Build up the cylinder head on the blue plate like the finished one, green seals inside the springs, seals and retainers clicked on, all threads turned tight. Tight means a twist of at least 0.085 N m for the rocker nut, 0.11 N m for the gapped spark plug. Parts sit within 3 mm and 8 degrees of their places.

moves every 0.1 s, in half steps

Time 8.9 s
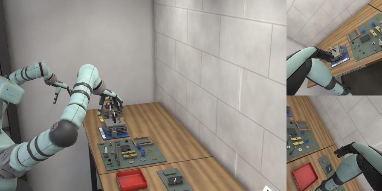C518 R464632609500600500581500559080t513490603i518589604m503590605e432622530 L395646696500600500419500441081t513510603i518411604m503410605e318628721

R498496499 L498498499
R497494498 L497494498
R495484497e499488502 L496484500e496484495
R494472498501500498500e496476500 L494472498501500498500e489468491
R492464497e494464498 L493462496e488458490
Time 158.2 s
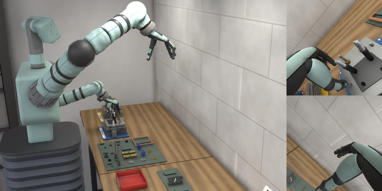C518 R518575607500600500597500524080t513490603i518589604m503590605e449558550 L453696771500600500405500468028t513489604i513434605m506463562e360668752

L499512501e502508490
L499518501t500498500e500508492
L499522501e497508489
L498526504t500496501
L501522504t501493501
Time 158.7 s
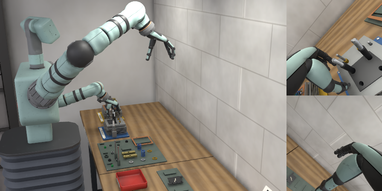C518 R517575606500600500597500524080t513490603i518589604m503590605e449558550 L452697771499600500405499468032t512494604i513434605m506463562e360668751

hold
Lt502489501
Lt503487501
Lt503486500
L503520506t503484500
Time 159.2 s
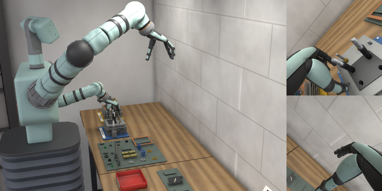C518 R517575606500600500597500524080t513490603i518589604m503590605e449558550 L452697771499600500405499468034t511495604i513434605m506463562e361668751

L504524507t504483500
Lt504482500
Lt505481499
L507522504t506479499
Lt506478499
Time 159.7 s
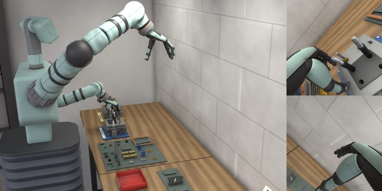C518 R517575606500600500597500524080t513490603i518589604m503590605e449558550 L452698771498600500405499468033t510494604i513434605m506463562e361668752

L506520503t506478499
L501508501t507477498
L499496499t507477498
L502488496499492496500t507479497
L504482493500486497500
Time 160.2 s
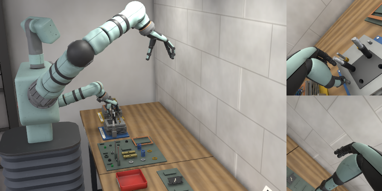C518 R518575607500600500597500524080t513490603i518589604m503590605e449558550 L452696771499600499406499466017t515479604i513434605m506463562e360668751

L505478490501484499500t503492498
L500478489501486499500t497511502
L496484493501492499500t496516502
Lt496515502
Lt497509500
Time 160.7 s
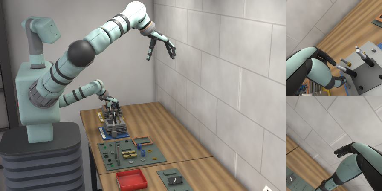C518 R518575607500600500597500524080t513490603i518589604m503590605e449558550 L452693769500600500410500457022t514484604i513434605m506463562e361670750

hold
Lt499502500
hold
L499498499
hold
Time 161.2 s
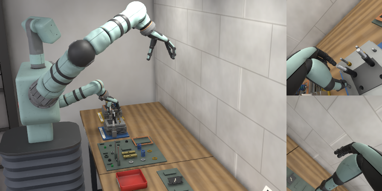C518 R518575607500600500597500524080t513490603i518589604m503590605e449558550 L453693770500600500410500457027t513488604i513434605m506463562e361670750

hold
L499498499
hold
hold
L493498498500504500500
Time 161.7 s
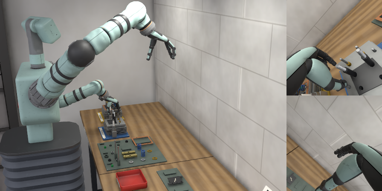C518 R518575607500600500597500524080t513490603i518589604m503590605e449558550 L452693769500600500409500458027t513488604i513434605m506463562e361670750

L489500500500508500500
L484502501499510499500
L484502501499512499500
L484502501500510500500
L486502500500508500500
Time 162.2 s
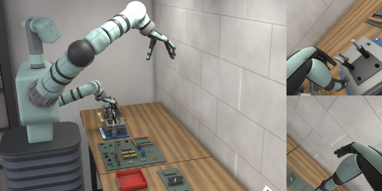C518 R518575607500600500597500524080t513490603i518589604m503590605e449558550 L449694770500600500406500467027t513488604i513434605m506463562e357668751

L492500500500506500500
hold
L499496499
hold
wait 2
L508498503
